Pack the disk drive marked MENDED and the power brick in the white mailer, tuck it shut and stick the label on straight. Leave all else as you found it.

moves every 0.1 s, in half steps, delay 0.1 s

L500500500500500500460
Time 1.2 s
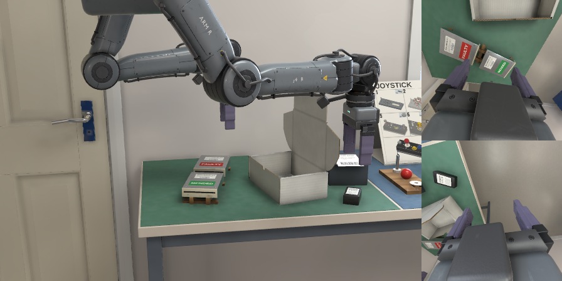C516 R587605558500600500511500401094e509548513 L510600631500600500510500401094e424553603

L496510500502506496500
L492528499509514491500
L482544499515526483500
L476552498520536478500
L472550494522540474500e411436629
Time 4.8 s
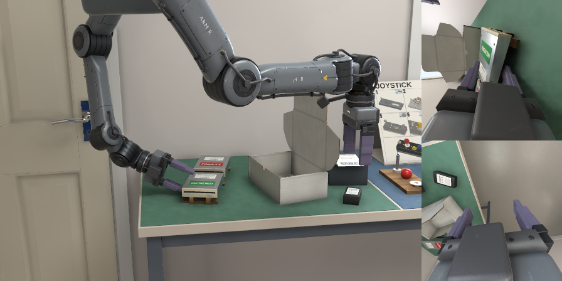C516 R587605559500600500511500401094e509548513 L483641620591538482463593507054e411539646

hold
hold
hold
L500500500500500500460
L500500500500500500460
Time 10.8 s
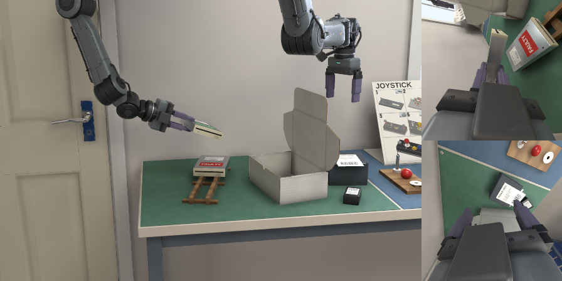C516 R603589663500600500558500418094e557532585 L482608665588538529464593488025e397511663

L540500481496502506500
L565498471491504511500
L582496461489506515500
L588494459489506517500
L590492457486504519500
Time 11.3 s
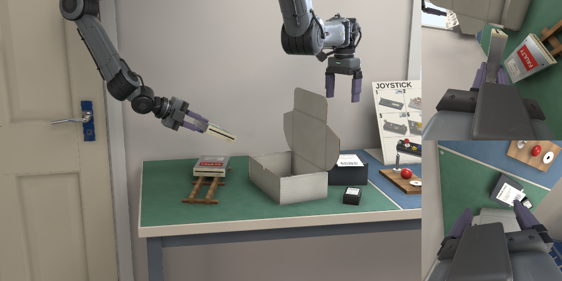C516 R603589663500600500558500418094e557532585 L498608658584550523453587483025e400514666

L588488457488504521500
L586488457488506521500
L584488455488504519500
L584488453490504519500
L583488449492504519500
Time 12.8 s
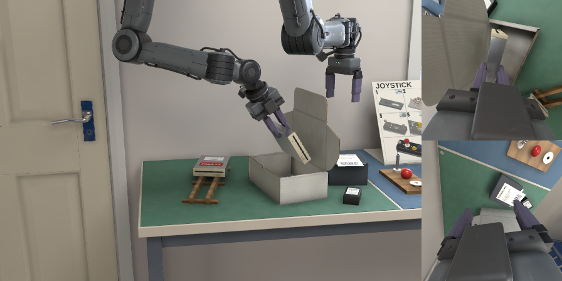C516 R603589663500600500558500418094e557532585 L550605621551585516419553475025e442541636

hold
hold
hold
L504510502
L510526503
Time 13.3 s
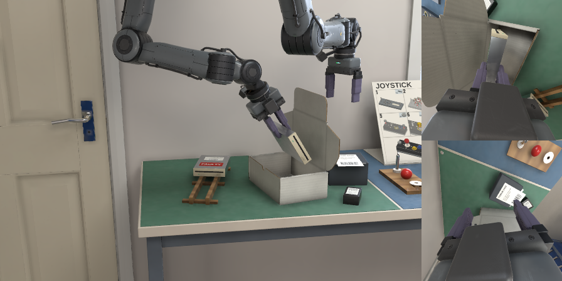C516 R603589663500600500558500418094e557532585 L551605621551585516419553475025e443541636

L516542505502498500500
L519552508
L519556508
L519556508
L517552507502498500500
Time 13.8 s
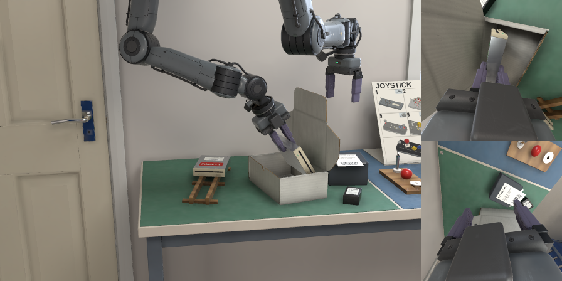C516 R603589663500600500558500418094e557532585 L555619623550585517419553475025e450543635

L516544505
L512534505
L508522503
L506514502
L504510500500500500540
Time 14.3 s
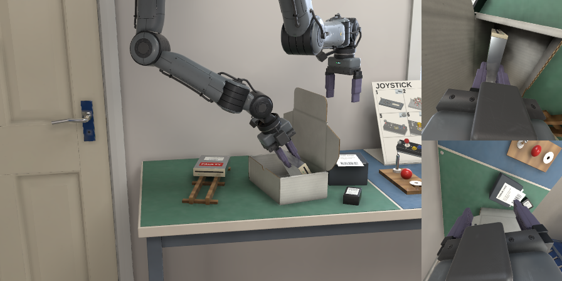C516 R603589663500600500558500418094e557532585 L559629624550585518419553474025e456543634

L502504500500500500540
L500504500500500500540
L500502500502500500540
L500502500502500500540
L500502500502500500540
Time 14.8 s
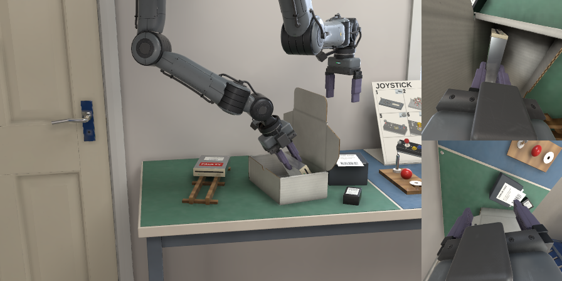C516 R603589663500600500558500418094e557532585 L559630624550585517419553474042e456543634

L500500500500500500539
hold
hold
hold
hold
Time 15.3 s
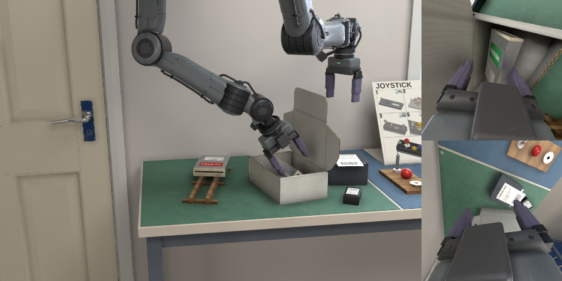C516 R603589663500600500558500418094e557532585 L559631624550585517419553474088e456543634

hold
L500500500
L500506500500500502500
L500514500500500504500
L500524500498502506500
L500530502495502508500
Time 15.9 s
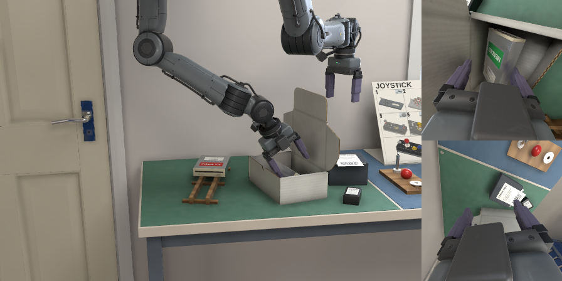C516 R603589663500600500558500418094e557532585 L559635624547587516417550474088e458543634

L500532502495500510500
L502530500495500512500
L502526500495500514500
L500524500495500514500
L500522500495500514500
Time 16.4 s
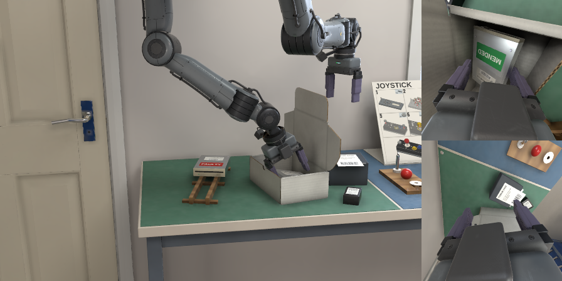C516 R603589663500600500558500418094e557532585 L559642624538592512413540472088e465543633

L498520500497500514506
L500514500497500510500
L498508500497500508500
L496504500497500508500
hold
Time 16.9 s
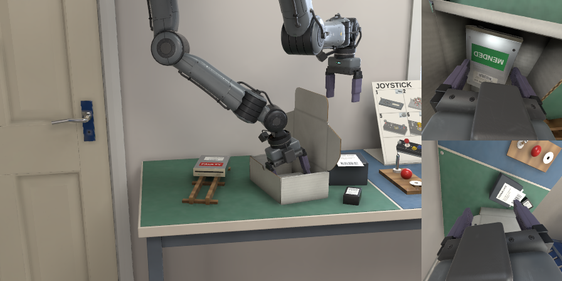C516 R603589663500600500558500418094e557532585 L559645624528595509409530471094e470543633

L498502500500500504500
hold
hold
hold
L500490498498500502500
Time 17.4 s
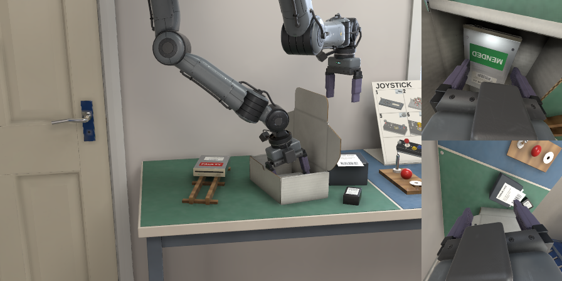C516 R603589663500600500558500418094e557532585 L558646624527596509409528471094e471543633

L498478498
L498464500500500502500
R500502498500498500500 L496452500500500504500
R501510490502488500500 L498432500
R502520478502474500500 L500420500500500502500
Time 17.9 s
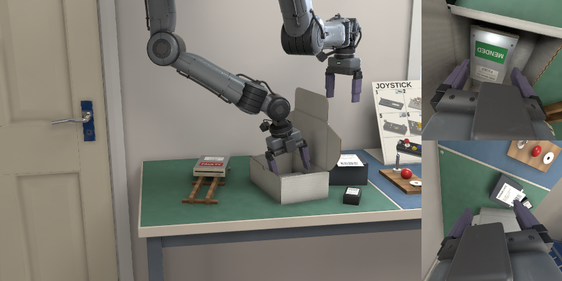C516 R603590662500600501561501421094e556532584 L558633624524597508408526470094e465544635

R503532462504460502500 L498424498
R506540450506448502500 L500434500500500502500e491502513
R505542442506444500500 L502452500
R505540440506444500500 L500472500
R505538438506442500500 L500488500
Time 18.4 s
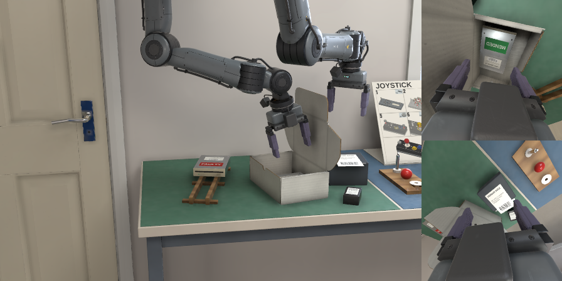C516 R604600649498600505590504458094e552538574 L558618624523597508408525470094e462544639

R505538436506442500500
R505538434506444499500
R503534436506444499500
R502534434506442500500
R502534434506444500500
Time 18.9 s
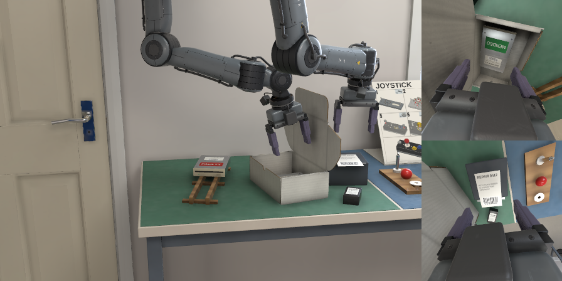C516 R605610631494599509599505512094e549542563 L558618624523597508408524470094e462544639

R502534434508444501500
R499536436508444503500
R499536440508444503500
R497536442508444503500
R495536443508444505500
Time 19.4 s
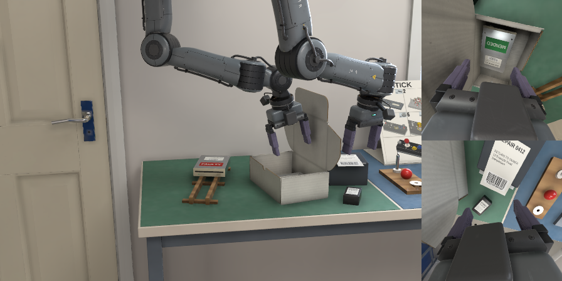C516 R605620613487599511578503562094e552542553 L558618624523597508408524470094e462544639

R494538447507444507500
R494542455507446507500
R491544463507450507500
R486550475506464504500
R487554487504478502500
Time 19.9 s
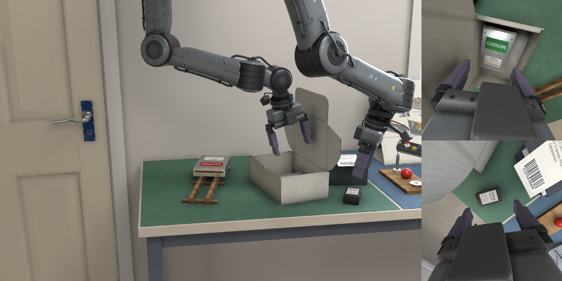C516 R602632602477597509541501591094e562540547 L558618624523597508408525470094e462544639

R488546497
R494530501502498500500
R496516502
hold
R500502500
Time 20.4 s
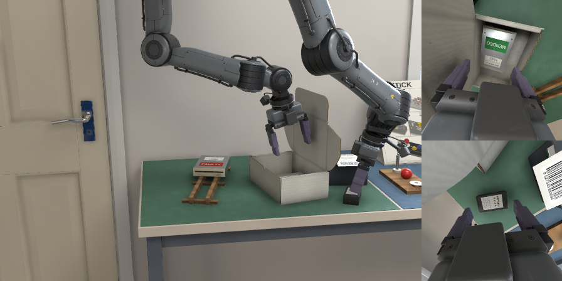C516 R600640602476597510537500593094e564539548 L558618624523597508408524470094e462544639

hold
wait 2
R496504504
R492512505498500500500
R489526507
R490536505
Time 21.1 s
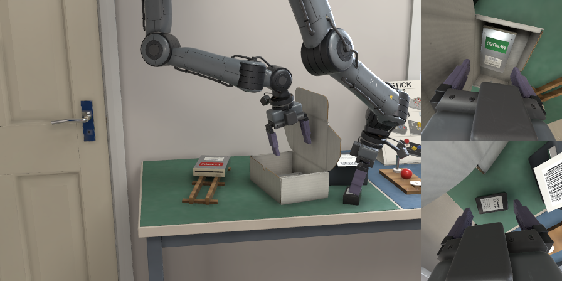C516 R599643602476597509537501593094e565539550 L558618624523597508408524470094e462544639

R492532503
R496524504
R498512502
hold
R500500498
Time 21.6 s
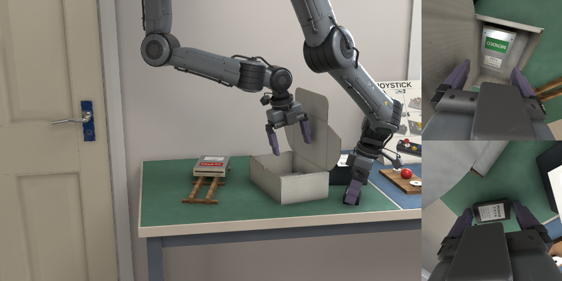C516 R598648603476597509537500593094e566538553 L558618624523597508408525470094e462544639

R500500498500500500460
R500500500500500500460
R500500500500500500460
R500500500500500500460
R500500500500500500460
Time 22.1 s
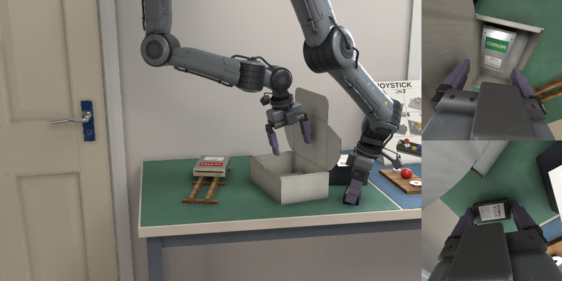C516 R598649603476597509537500593076e566538552 L558618624523597508408524470094e462544639

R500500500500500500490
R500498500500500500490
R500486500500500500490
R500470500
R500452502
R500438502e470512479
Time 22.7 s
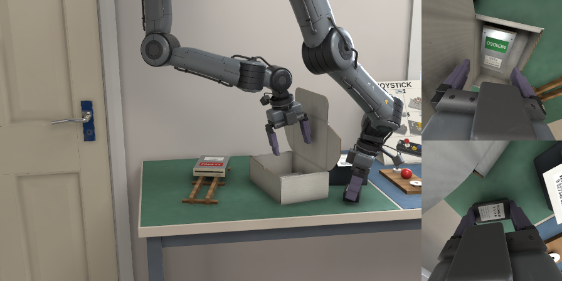C516 R597644603476597509537501593075e564539549 L558618624523597508408524470094e462544639

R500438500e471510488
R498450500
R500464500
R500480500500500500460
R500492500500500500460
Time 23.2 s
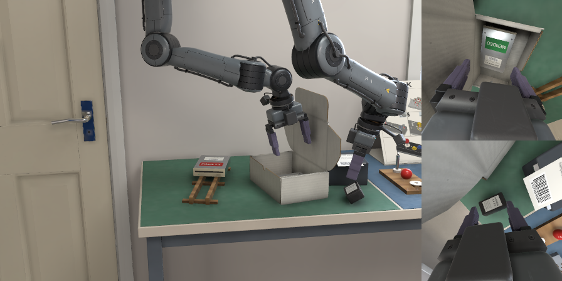C516 R597630603476597509537500593065e558541547 L558618624523597508408524470094e462544639

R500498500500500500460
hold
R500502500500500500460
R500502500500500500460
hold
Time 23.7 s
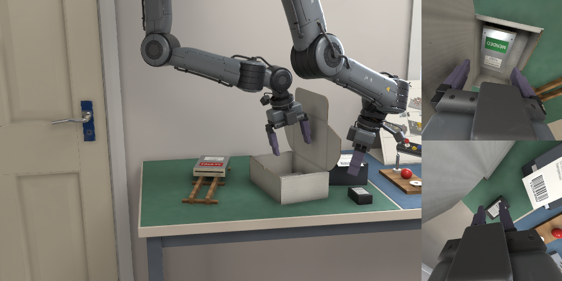C516 R597630603476597509537500593018e558541547 L558618624523597508408524470094e462544639

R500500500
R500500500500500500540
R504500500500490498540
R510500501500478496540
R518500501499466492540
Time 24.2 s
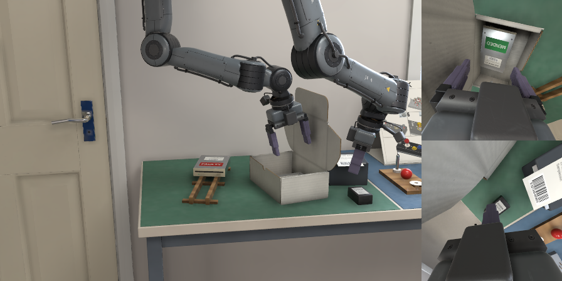C516 R598630603477597508532500595000e560540547 L558618624523597508408524470094e462544639

R524502502499454490540
R526504502499450490540
R524510502499452490540
R514524501501464492540
R504540500500478496536
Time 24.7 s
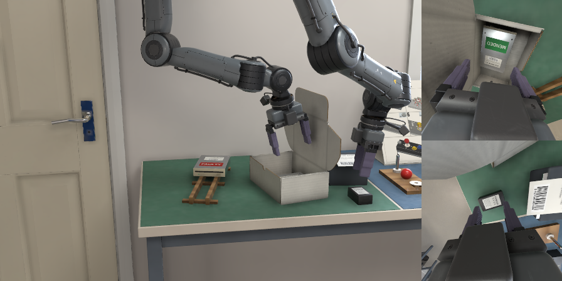C516 R604632604485599499490500599065e569537547 L558618624523597508408525470094e462544639

R500540498500490498500
R498530500
R498518500
R498508500
hold
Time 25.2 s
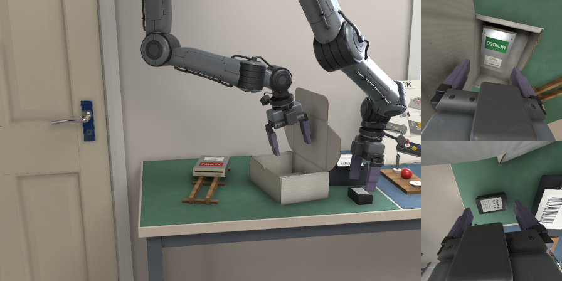C516 R604640604486599498483500599094e571536550 L558618624523597508408524470094e462544639

hold
R500508498
R498518498
R496528500
R494536500
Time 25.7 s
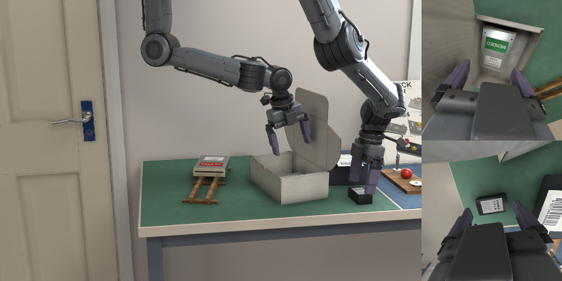C516 R604643603486599498483500599094e572536551 L558618624523597508408524470094e462544639

R496532500498500498500
R498522498
R498510498500502500500
hold
hold
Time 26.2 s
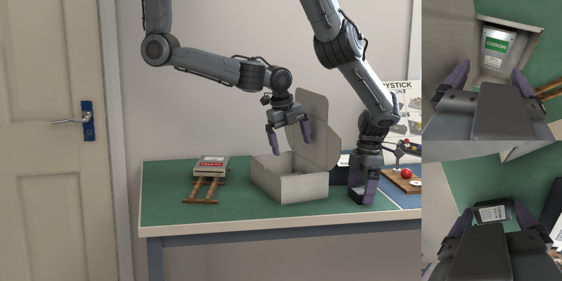C516 R603649603486599497484500599094e572535555 L558618624523597508408524470094e462544639

R500500502500500500460
R500500500500500500460
R500500500500500500460
hold
R500500500500500500460
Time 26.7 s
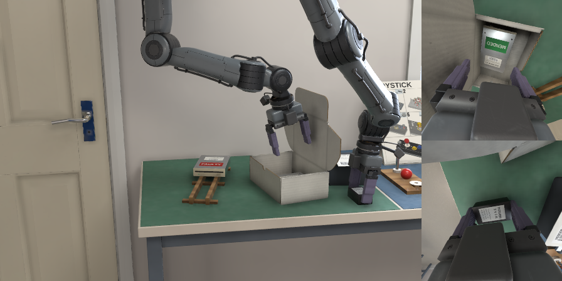C516 R603649603486599497484500599076e572535555 L558618624523597508408524470094e462544639

R500500500500500500490
R500498500500500500490
R500486500500500500490
R502470500
R500452500e487508469
R500438502e483510466
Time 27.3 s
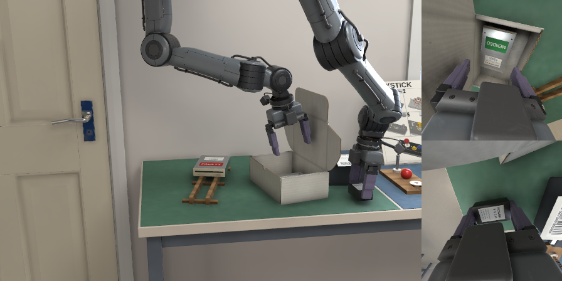C516 R603643603487599497484500599075e570536550 L558618624523597508408524470094e462544639

R500440500
R502448498
R502464500
R500478500
hold
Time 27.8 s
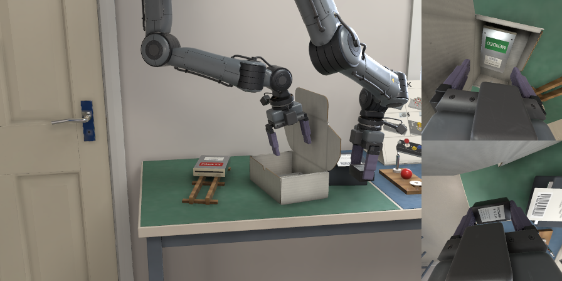C516 R603631603487599497484500599075e568538546 L558618624523597508408524470094e462544639

hold
hold
hold
R494490477500506498500 L488496499496500500500
R488482451502514494500 L472492498494500500500
R479474420505522492500 L452492494490498499500
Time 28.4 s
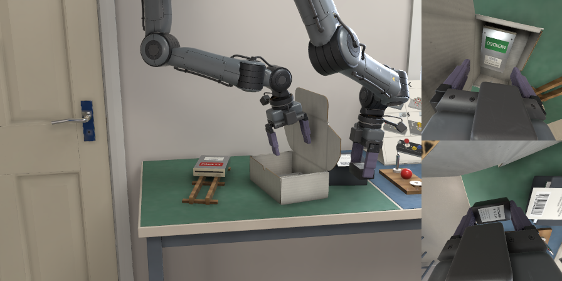C516 R602629600488599498488500599075e564539539 L556617624523597506408524470094e458544639

R470466405505530490500e424506395 L440492495488498499500
R454460408503538490500e406502402 L436494497490498501500
R434460424503544492500e397496417 L436498499490498501500
R417462457502548496500e392494445 L436504499490498501500
R402466492502548500500e390496475 L434508497492498501500
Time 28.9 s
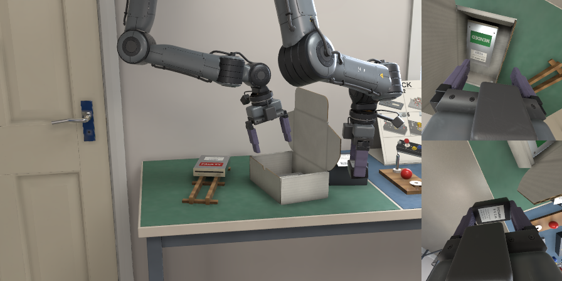C516 R590619577497600504521496598075e539539516 L540615623523597497408521466094e439540633

R397476530500548502500e402500502 L436508501494498501500
R401484556498544504500e422500516 L438510501494500503500
R409492577498540506500e452502520 L436514501494500503500
R418498588500538506500e484504521 L438514499492500503500
R428502596500536506500e508512525 L438516499492498503500
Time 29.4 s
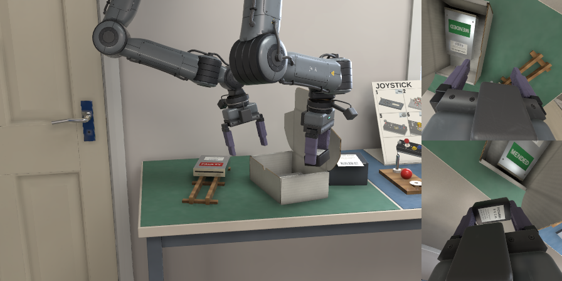C516 R563614590496600505560499580075e522539519 L522619623521597490408516464094e425533626

R437506601500534504500e521516536 L438518499494498503500
R445510608502532504500e530518551 L438518499492500505500
R453514610502532504500e533518563 L440518499492502505500
R464516613502534502500 L448518500490500505500
R472520614504534502500 L454516502489500507500
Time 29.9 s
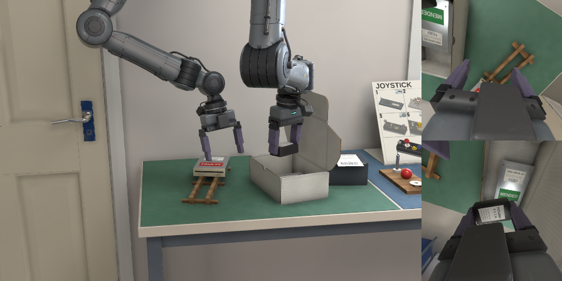C516 R547617619494600507583502556075e530544534 L505623622517597482408509463094e417526618

R485522609506532500500 L464512501489502507500
R496522600506530500500 L474508500488502505500
R500518574506522500500 L486506499490502503500
R500510546504514500500 L494504500494502503500
R500506520
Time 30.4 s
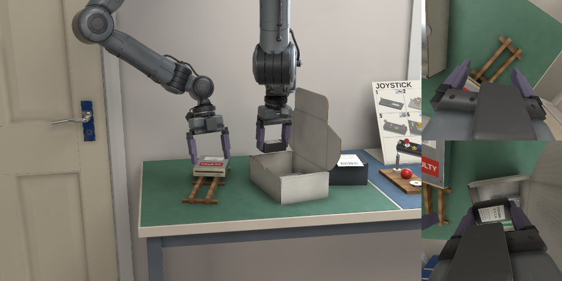C516 R544623645495599512595500533075e535544553 L497626622512595473407501464094e420525613

R501502508 L500500500
R502500502
hold
R500498500
R500498500500502500500
